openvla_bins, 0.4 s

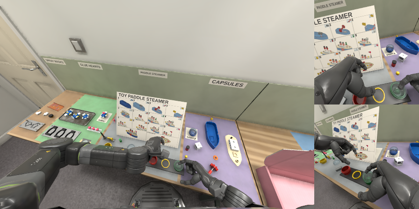R 123 335 526, -74 44 51, 6 -71 71, 40, tips 15 9 125, 23 84 126, 6 43 74, -10 40 66, -21 39 60. L 31 244 573, 44 64 63, -5 72 -70, 40, tips 15 -9 124, 15 -84 125, 7 -44 74, -10 -41 66, -21 -39 60. Base. Head -1 46. Camera 677, 0 -70 -72

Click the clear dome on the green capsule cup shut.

127 127 127 130 126 130 107 128 128 128 125 128 128 128 128 128 128 128 128 128 128 128 128 128 128 128 128 128 106 128 128 128 128 128 128 128 128 128 128 128 128 128 128 128 128 128 128 128 128
